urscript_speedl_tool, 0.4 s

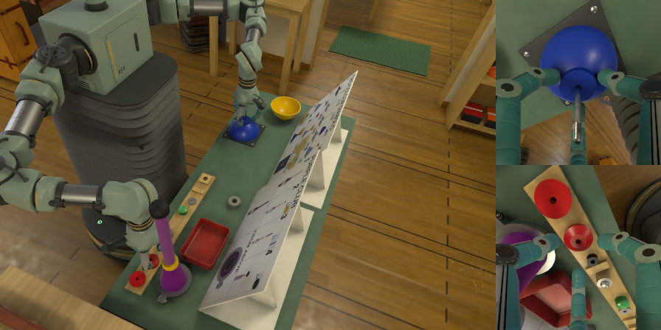R -202 859 456, 0 100 0, -13 0 99, 50, tips 0 -33 147, 29 16 147, -28 17 147. L 44 848 1012, 0 100 0, -38 0 -92, 47, tips 0 33 146, 28 -16 146, -25 -15 146. Base. Camera 915, 5 74 67, 100 -7 0

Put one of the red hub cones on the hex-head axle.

speedl(in_tool([0.002, -0.001, 0.024, 0.00, 0.00, 0.00]), a=5) # right
rq_move(165) # right
set_thumb([0.000, 0.000, 0.000]) # right
set_index([0.000, 0.000, 0.000]) # right
set_middle([0.000, 0.000, 0.000]) # right
speedl(in_tool([0.001, -0.003, -0.019, 0.00, 0.00, 0.00]), a=5) # left
rq_move(161) # left
set_thumb([0.000, 0.002, 0.002]) # left
set_index([0.003, -0.003, 0.003]) # left
set_middle([0.000, -0.001, 0.000]) # left
set_base([0.000, 0.000, 0.000])
